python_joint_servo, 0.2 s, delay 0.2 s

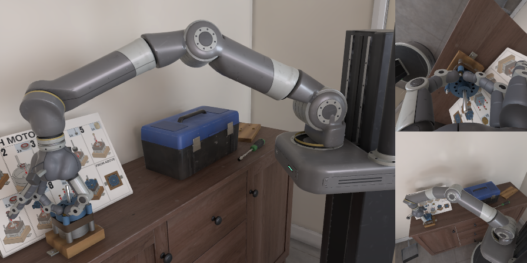R joints -2 56 22 58 -43 82 12, 758 156 113, 0 0 -100, 97 -25 0, 6, tips 0 -16 158, 30 119 162, 0 14 160, -30 124 158. Torso joints 723. Base. Camera 473 915 555, -7 -95 -31, -100 8 -3
arm.servo_j([-0.034, 0.975, 0.382, 1.017, -0.742, 1.428, 0.218])
arm.gripper.move(0.006)
arm.move_thumb(0.000, -0.016, 0.158)
arm.move_index(0.030, 0.119, 0.162)
arm.move_middle(0.000, 0.014, 0.160)
arm.move_ring(-0.030, 0.124, 0.158)
torso.move(0.723)
base.move(0.000, 0.000, 0.000)

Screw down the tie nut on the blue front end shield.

arm.servo_j([0.012, 0.990, 0.486, 1.021, -0.844, 1.449, -0.074])
arm.gripper.move(0.000)
arm.move_thumb(0.000, -0.012, 0.156)
arm.move_index(0.030, 0.125, 0.157)
arm.move_middle(0.000, 0.008, 0.158)
arm.move_ring(-0.030, 0.124, 0.157)
